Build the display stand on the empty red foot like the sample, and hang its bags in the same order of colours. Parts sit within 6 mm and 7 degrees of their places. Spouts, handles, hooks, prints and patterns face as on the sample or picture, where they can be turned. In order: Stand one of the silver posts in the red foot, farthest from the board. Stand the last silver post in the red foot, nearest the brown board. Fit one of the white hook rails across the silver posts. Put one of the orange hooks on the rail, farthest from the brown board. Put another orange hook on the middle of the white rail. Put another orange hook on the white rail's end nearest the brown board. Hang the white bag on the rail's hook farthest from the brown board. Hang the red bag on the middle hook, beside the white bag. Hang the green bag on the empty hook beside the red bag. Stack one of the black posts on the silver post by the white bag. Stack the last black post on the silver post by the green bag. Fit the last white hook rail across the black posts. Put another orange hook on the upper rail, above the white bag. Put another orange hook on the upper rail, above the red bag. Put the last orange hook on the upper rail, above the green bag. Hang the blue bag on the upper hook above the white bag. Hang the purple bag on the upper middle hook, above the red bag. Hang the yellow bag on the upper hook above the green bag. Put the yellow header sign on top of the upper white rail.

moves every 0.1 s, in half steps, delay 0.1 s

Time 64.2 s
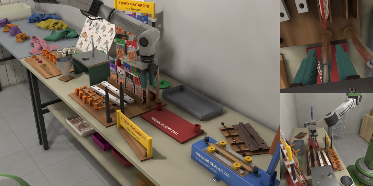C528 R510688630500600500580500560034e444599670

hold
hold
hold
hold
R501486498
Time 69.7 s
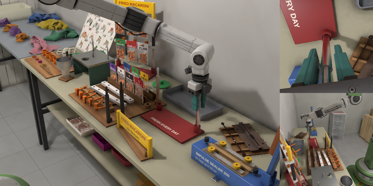C528 R562688572500600500580500560030e496601613

R500474500
R500448500
R499426498
R500410500
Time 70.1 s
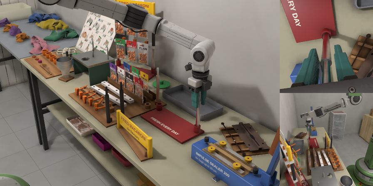C528 R562682572500600500580500560030e497598616

R497408503500500500504e505452533
R493422508
R487442521
R476470539499500502500
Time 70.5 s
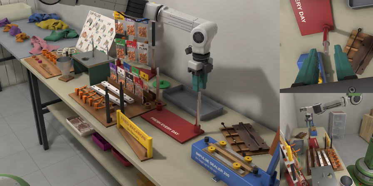C528 R562664573501600500580499560030e498589623

R465486556
R456496572e459498576
R448500585e449498583
R446500591e443500581
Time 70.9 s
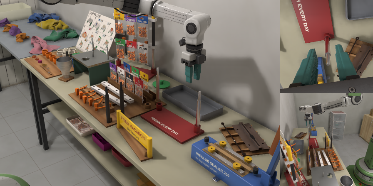C528 R555659584501600500580500560034e492587636

R444500590e438500578
R444500590e435500573
R446500592e432498568
R446500592e430496563
